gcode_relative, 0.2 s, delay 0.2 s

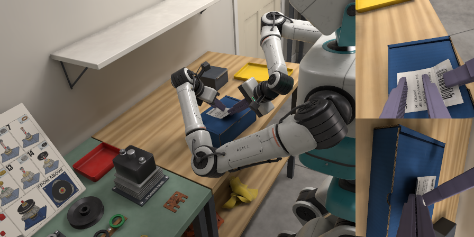R 416 -5 101, 74 -11 -66, 66 -10 75, 0. L 481 -16 101, -10 -63 -77, -99 15 0, 28. Base. Camera -83 849 761, 56 -61 -56, -79 -59 -15

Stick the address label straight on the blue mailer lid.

T1 G91 G1 X-0.3 Y-0.3 Z3.2 A0.0 B0.0 C0.0 S16.2
T2 G91 G1 X0.2 Y0.0 Z-3.7
